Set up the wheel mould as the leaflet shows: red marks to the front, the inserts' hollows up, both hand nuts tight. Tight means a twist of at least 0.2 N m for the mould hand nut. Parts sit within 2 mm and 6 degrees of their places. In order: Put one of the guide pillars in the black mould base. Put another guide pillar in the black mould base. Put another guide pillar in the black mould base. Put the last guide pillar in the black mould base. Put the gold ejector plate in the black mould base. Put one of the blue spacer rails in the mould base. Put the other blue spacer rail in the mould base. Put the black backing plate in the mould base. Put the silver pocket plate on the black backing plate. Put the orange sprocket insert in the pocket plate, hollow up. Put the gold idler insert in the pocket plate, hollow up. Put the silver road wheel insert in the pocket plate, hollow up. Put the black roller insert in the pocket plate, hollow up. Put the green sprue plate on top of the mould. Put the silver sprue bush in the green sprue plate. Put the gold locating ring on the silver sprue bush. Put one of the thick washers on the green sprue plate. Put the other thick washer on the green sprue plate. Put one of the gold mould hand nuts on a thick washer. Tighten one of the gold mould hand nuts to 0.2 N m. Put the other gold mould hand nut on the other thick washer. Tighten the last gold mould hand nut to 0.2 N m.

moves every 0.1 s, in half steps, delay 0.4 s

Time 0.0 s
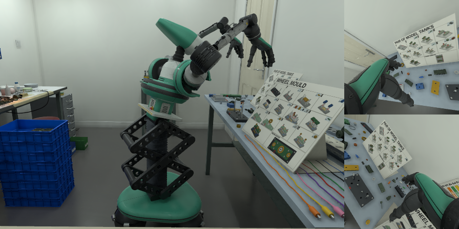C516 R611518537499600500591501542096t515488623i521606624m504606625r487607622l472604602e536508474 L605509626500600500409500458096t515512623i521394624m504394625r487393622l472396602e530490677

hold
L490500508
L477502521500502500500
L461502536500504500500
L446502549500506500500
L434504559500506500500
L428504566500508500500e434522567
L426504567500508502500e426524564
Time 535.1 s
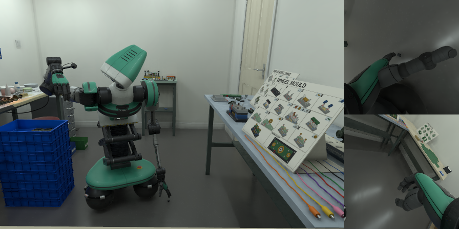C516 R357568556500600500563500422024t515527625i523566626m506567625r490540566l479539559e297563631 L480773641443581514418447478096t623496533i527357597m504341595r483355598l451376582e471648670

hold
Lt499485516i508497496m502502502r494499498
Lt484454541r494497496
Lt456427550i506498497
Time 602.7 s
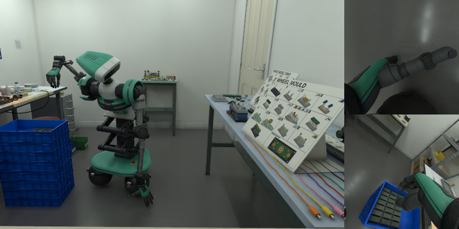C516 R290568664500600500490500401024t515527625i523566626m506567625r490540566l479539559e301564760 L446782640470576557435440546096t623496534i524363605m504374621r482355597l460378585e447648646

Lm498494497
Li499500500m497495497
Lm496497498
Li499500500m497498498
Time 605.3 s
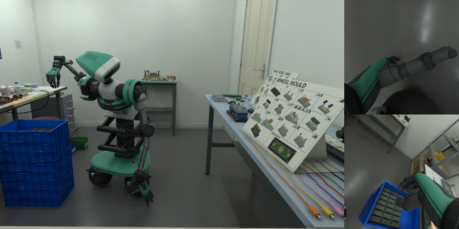C516 R290568664500600500490500401024t515527625i523566626m506567625r490540566l479539559e301564760 L446776639470576557435440546096t623496534i521364605m504374620r482355597l460378585e460646653

L500484500
L500492500
hold
hold
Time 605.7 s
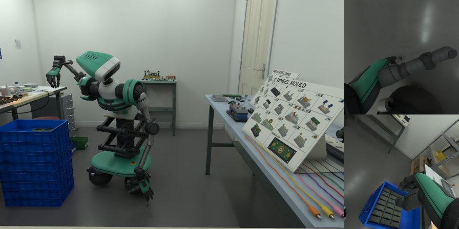C516 R290568664500600500490500401024t515527625i523566626m506567625r490540566l479539559e301564760 L446770639470576557435440546096t623496534i521364605m504374620r482355597l460378585e469643656

Lt499485515i512496496m501481489r496504504l494504503
Lt484453541i510491490m501473482r495499498l492500498
Lt456426550i509493491r496496495l492498496
Lt451435537i505496494m501489489r498495495
Lt461458514i504496495m500494493r499497497
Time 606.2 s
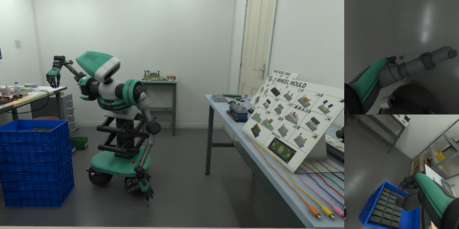C516 R290568664500600500490500401024t515527625i523566626m506567625r490540566l479539559e301564760 L446769639470576557435440546096t623496534i521364605m504373620r482355597l460378585e470643656

Lt480483502i502496495m500496495
Lt491493500i501496495
hold
hold
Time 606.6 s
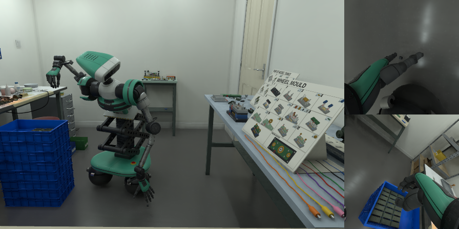C516 R290568664500600500490500401024t515527625i523566626m506567625r490540566l479539559e301564760 L446769639470576557435439546057t583424586i533358599m506346602r477352594l451376582e470643656

Lt507505499r505501502l509501503
Lt508503492
hold
Lt522518493
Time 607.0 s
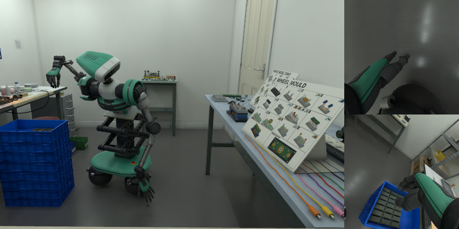C516 R290568664500600500490500401024t515527625i523566626m506567625r490540566l479539559e301564760 L446769639470576557435439546049t569413587i534354594m505343598r477352593l451376582e470643656

Lt528527494
Lt526528493
Lt522529486
Lt517524481
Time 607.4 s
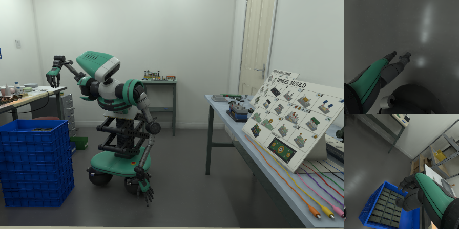C516 R290568664500600500490500401024t515527625i523566626m506567625r490540566l479539559e301564760 L446769639470576557435439546052t577416580i534354593m505343598r482353595l460377585e470643656

Lt513523480
Lt510520478
Lt506523481
Lt503525482
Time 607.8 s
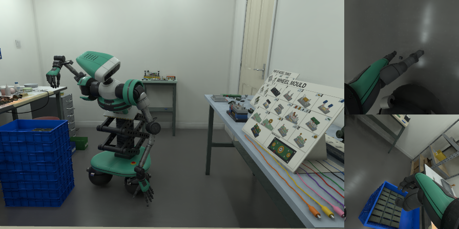C516 R290568664500600500490500401024t515527625i523566626m506567625r490540566l479539559e301564760 L446769639470576557435439546087t610450569i534354593m505343598r482353595l460377585e470643656

Lt501523487m499508509
Lm499511512
Lm499510511
Lm499508507
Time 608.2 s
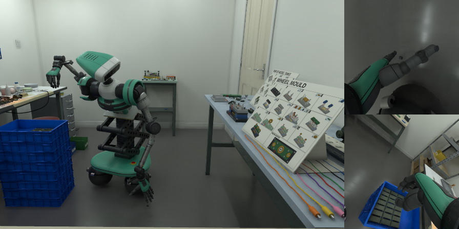C516 R290568664500600500490500401024t515527625i523566626m506567625r490540566l479539559e301564760 L446769639470576557435439546096t623477544i534354593m505343598r482353595l460377585e470643656

hold
Lm500504502
Lm500504502
hold
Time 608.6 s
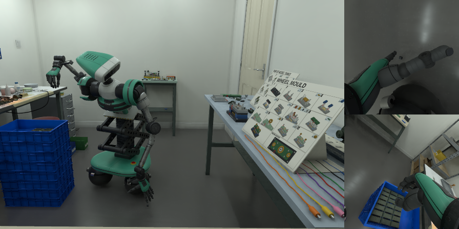C516 R290568664500600500490500401024t515527625i523566626m506567625r490540566l479539559e301564760 L446769639470576557435439546096t623492536i534354593m504354609r482353595l460377585e470643656

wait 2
Lm500493495
hold
Lm500493495
Lm500497497
hold
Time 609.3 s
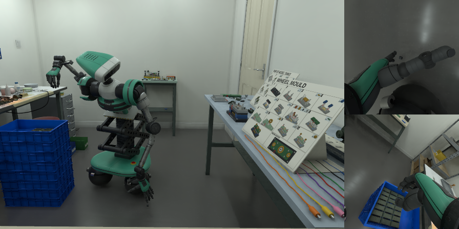C516 R290568664500600500490500401024t515527625i523566626m506567625r490540566l479539559e301564760 L446769639470576557435439546096t623494535i534354593m504359613r482353595l460377585e470643656

Lm500499499
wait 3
Lm500498498
hold
Lm500498498
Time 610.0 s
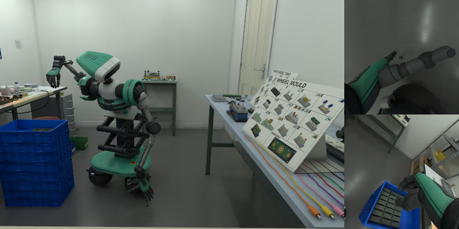C516 R290568664500600500490500401024t515527625i523566626m506567625r490540566l479539559e301564760 L446769639470576557435439546096t623494534i534354593m504350605r482353595l460377585e470643656

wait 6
B496501497
B483503487
L500498500 B468505476
B460507470
B462507471
B472505479
hold
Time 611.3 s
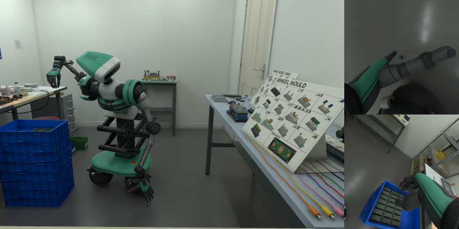C516 R291569670500600500487500401024t515527625i523566626m506567625r490540566l479539559e306563770 L446769642471576559436439547096t623495534i534354593m504349605r482353595l460377585e472643660

hold
hold
hold
hold
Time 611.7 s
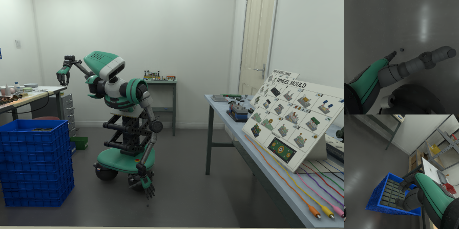C516 R297568692500600499480499402024t515527625i523566626m506567625r490540566l479539559e316564786 L449769652475576560440439552096t623495534i534354593m504349605r482353595l460377585e474643666

hold
hold
hold
hold
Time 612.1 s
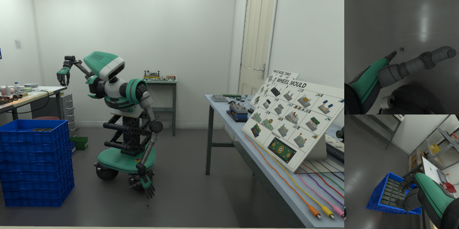C516 R297568692500600499480499402024t515527625i523566626m506567625r490540566l479539559e316564786 L449769651475576560440440552096t623495534i534354593m504349605r482353595l460377585e474643666

hold
L500500500500502500500
L503500500500504500500
L504502499500508500500
L507502500503512500500
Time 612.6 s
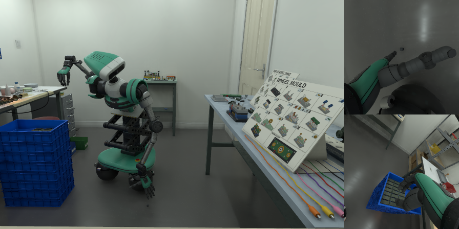C516 R296568691500600500480500402024t515527625i523566626m506567625r490540566l479539559e316564786 L449769651475576560440439552096t623495534i534354593m504349605r482353595l460377585e474643666

L507502500503516500500
L509504499502520499500
L510504497502522499500
L512504499503524500500
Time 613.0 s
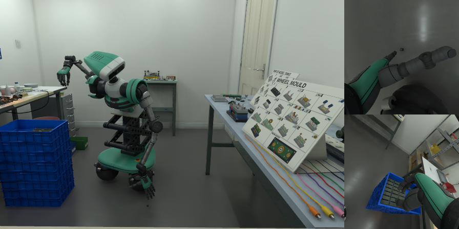C516 R296568691500600500480500402024t515527625i523566626m506567625r490540566l479539559e316564786 L450769651479576562443439555096t623495534i534354593m504349605r482353595l460377585e474643665

L512504499503526500500
L512506499504528499500
L512506499503528498500
L512506499502528499500
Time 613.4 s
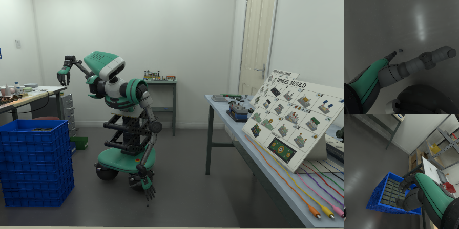C516 R296568691500600500480500402024t515527625i523566626m506567625r490540566l479539559e316564786 L452770651489575566452438562096t623495534i534354593m504349605r482353595l460377585e473643663

L514506499502528499500
L514504499503528498500
L513504501503528498500
L510504500503526500500
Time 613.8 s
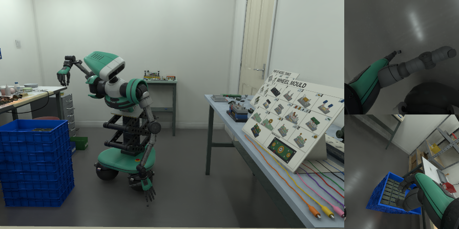C516 R296568691500600500480500402024t515527625i523566626m506567625r490540566l479539559e316564786 L455772651504573568466437570096t623495534i534354593m504349605r482353595l460377585e471644661

L510504500502522499500
L510504500502520499500
L508504501502518499500
L507502500502514499500
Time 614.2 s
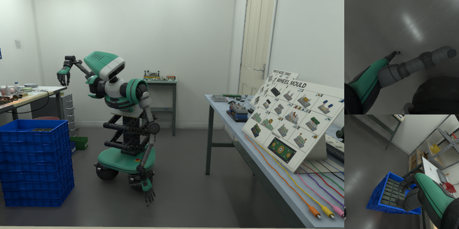C516 R296568691500600500480500402024t515527625i523566626m506567625r490540566l479539559e316564786 L459773651519571567480436574096t623495534i534354593m504349605r482353595l460377585e470644660

L503502500502510499500
L503502500500506500500
hold
hold
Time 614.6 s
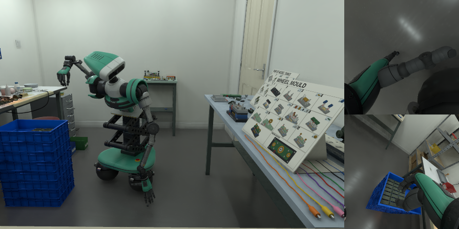C516 R296568691500600500480500402024t515527625i523566626m506567625r490540566l479539559e316564786 L461773651528570565489435575096t623495534i534354593m504349605r482353595l460377585e468644659

hold
hold
hold
hold
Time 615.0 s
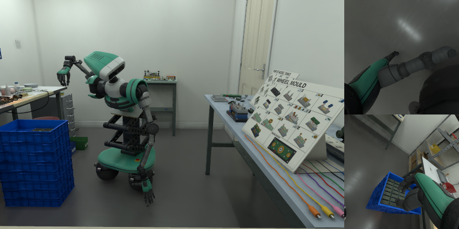C516 R296568691500600500480500402024t515527625i523566626m506567625r490540566l479539559e316564786 L461774651530570564491435575096t623495534i534354593m504349605r482353595l460377585e468645659

hold
L498504501500504493500r500499498
L497506502501506487500
L497508502500504490500r500498498
L498508501
L500510500
L500512500r500501501
L500514500r501502503
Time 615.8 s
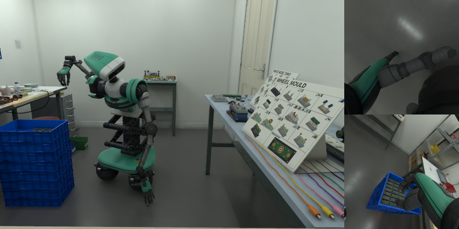C516 R296568691500600500480500402024t515527625i523566626m506567625r490540566l479539559e316564786 L461775651536568564489435576096t623495534i534354593m504349605r482354597l460377585e463646659

L498514501r501503503
L499510498
L500508500r500501500
L500506500r500500501
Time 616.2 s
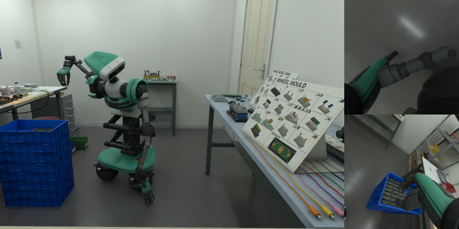C516 R296568691500600500480500402024t515527625i523566626m506567625r490540566l479539559e316564786 L461777651536568563489436576096t623495534i534354593m504349605r482352594l460377585e457647658

Lr500500501
L500502500e467500492
Lr500498498
Lr500497497
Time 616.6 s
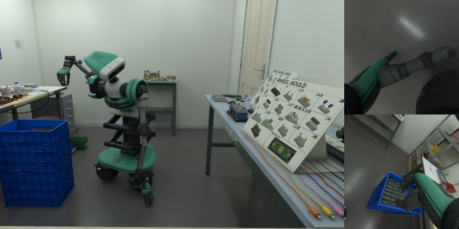C516 R296568691500600500480500402024t515527625i523566626m506567625r490540566l479539559e316564786 L461780651536568563489436576096t623495534i534354593m504349605r483355597l460377585e449648657

hold
Lr500499498
Lr499498497
hold
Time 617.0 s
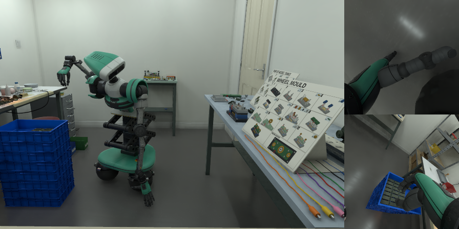C516 R296568691500600500480500402024t515527625i523566626m506567625r490540566l479539559e316564786 L461780651536568563489436576096t623495534i534354593m504349605r483354597l460377585e444648656

Lr499497497
Lr500497497
hold
Lr500501501
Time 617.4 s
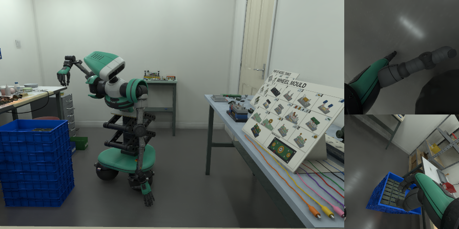C516 R296568691500600500480500402024t515527625i523566626m506567625r490540566l479539559e316564786 L461780651536568563489436576096t623495534i534354593m504349605r482354597l460377585e444648656

L499498498r500500499
hold
Lr500497497
Le497500500
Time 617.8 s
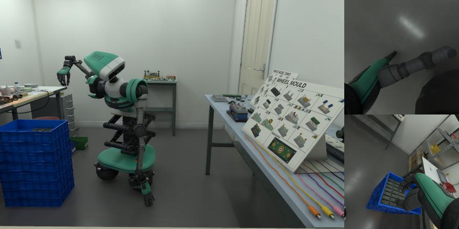C516 R296568691500600500480500402024t515527625i523566626m506567625r490540566l479539559e316564786 L461780651536568563489436576096t623495534i534354593m504349605r482352594l460377585e444648656

Lr500498497
Lr500501501
Li494499500r500503503
hold
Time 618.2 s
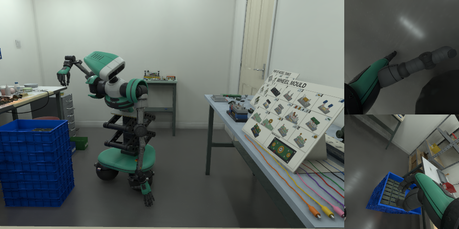C516 R296568691500600500480500402024t515527625i523566626m506567625r490540566l479539559e316564786 L461780651537568563489436576096t623495534i534354593m504349605r482353595l460377585e445648656

Li494499499r500502502
Li496498497
Li494497496m502499500
Li494497496m503499499
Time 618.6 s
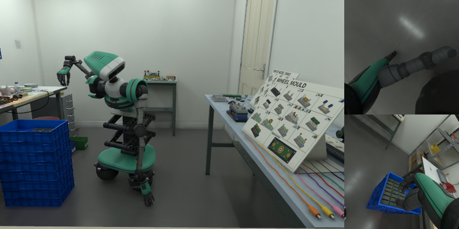C516 R296568691500600500480500402024t515527625i523566626m506567625r490540566l479539559e316563786 L461780651536568563489436576096t623495534i531354594m504349605r482354596l460377585e445648656

Li494498496m505499499
Li496498497m506497497
Li497498497m507498496
Li498498496m507498496
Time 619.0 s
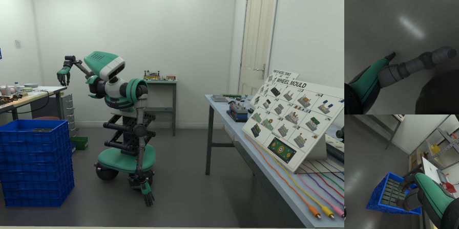C516 R296568691500600500480500402024t515527625i523566626m506567625r490540566l479539559e316563786 L461780651536568563489436576096t623495534i527353592m503349605r482355597l460377585e445648656

Li499500501m507498496
Li500503504m506499498
Li499504506m504501502
Li497505507m503503503
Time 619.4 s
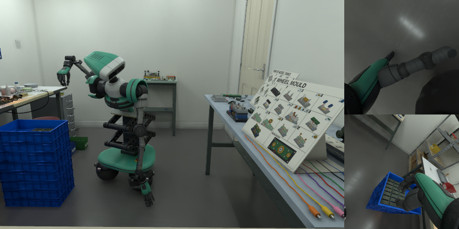C516 R296568691500600500480500402024t515527625i523566626m506567625r490540566l479539559e316563786 L461780651536568563489436576096t623495534i526350587m504348604r482355597l460377585e445648656

L500500500i495505507m501503503
Li493505507m499503503
Li493506507m499503503
Li493506507m500503503
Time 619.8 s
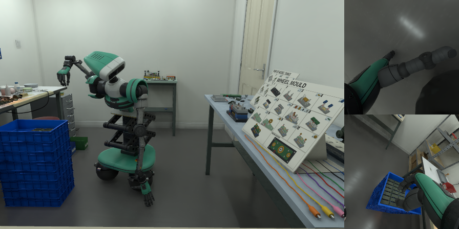C516 R296568691500600500480500402024t515527625i523566626m506567625r490540566l479539559e316563786 L461780651536569563489436576096t623495534i529351590m506349604r482355597l460377585e445648656

Li495504504m502501501
Li496503503m505498499
Li498500500m507495496
Li500499498m507493493
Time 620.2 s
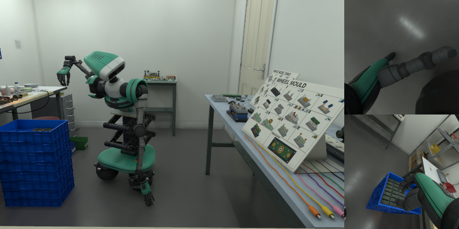C516 R296568691500600500480500402024t515527625i523566626m506567625r490540566l479539559e316563786 L461780651536569563489436576096t623495534i526357597m502354609r482355597l460377585e444648656

Li500497496m507493493
L500498497i499497496m507493493e520500503
L500494497i497497497m507494493e549500509
L500488500i495500500e567496511
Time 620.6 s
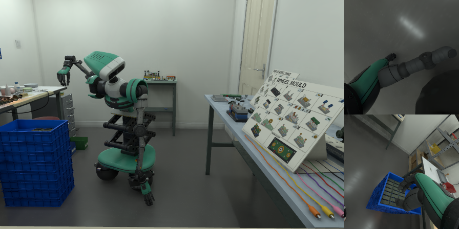C516 R296568691500600500480500402024t515527625i523566626m506567625r490540566l479539559e316563786 L461780651536569563489436576096t623495534i526358598m502353609r482355597l460377585e444648656

L501482502i493502503m505498497e570492511
L501480502i493504505m504501501
L500482500i493504505m503504504
L500488500i493506506m503506506
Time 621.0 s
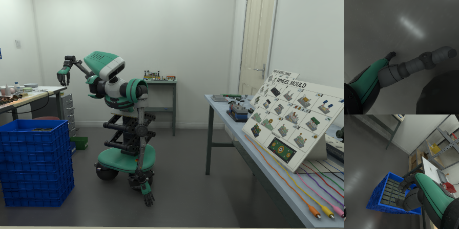C516 R296568691500600500480500402024t515527625i523566626m506567625r490540566l479539559e316563786 L461779651536568563489436576096t623495534i529353593m505346601r482355597l460377585e453648657

L500496500i493505506m504507507
Lm505505505
Li494501501m507502502
Li494497497m507499499
